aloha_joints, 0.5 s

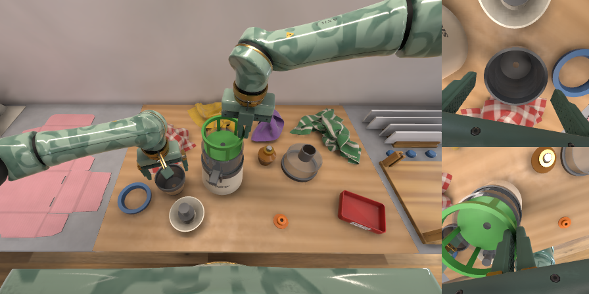R joints 108 18 -114 98 -103 81 -118, 442 -60 268, 1 0 -100, -17 -99 0, 5. L joints 62 39 -85 103 91 -97 -70, 412 170 113, 1 0 -100, -27 96 0, 106. Torso joints 415. Base. Head 0 54. Camera 115 0 662, 58 0 -81, 0 -100 0
[1.088, 0.678, -1.490, 1.797, 1.594, -1.687, -1.215, 0.96, 1.876, 0.320, -1.995, 1.715, -1.795, 1.419, -2.062, 0.05, 0.415, 0.000, 0.000, 0.000, -0.002, 0.950]

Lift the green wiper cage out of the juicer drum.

[1.326, 0.621, -1.472, 1.893, 1.914, -1.910, -1.299, 0.78, 2.001, 0.537, -2.011, 1.909, -1.777, 1.471, -2.128, 0.00, 0.415, 0.000, 0.000, 0.000, -0.001, 0.950]
